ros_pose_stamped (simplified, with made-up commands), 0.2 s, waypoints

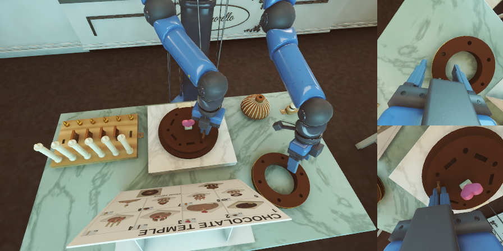R 507 45 72, -1 0 -100, -34 -94 0, 7. L 605 371 39, 26 22 -94, 64 -77 0, 66. Base. Camera 846 -6 635, -53 -2 -85, -4 100 1
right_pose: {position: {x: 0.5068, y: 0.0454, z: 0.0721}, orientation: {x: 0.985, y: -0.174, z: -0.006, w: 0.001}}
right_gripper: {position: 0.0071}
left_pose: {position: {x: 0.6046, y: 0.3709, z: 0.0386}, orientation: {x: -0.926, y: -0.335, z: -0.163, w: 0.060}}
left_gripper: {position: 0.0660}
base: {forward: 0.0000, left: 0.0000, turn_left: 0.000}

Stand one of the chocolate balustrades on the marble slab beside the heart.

right_pose: {position: {x: 0.5064, y: 0.0447, z: 0.0688}, orientation: {x: 0.985, y: -0.174, z: -0.005, w: 0.000}}
right_gripper: {position: 0.0059}
left_pose: {position: {x: 0.6045, y: 0.3708, z: 0.0387}, orientation: {x: -0.926, y: -0.335, z: -0.163, w: 0.060}}
base: {forward: -0.0001, left: -0.0001, turn_left: 0.000}
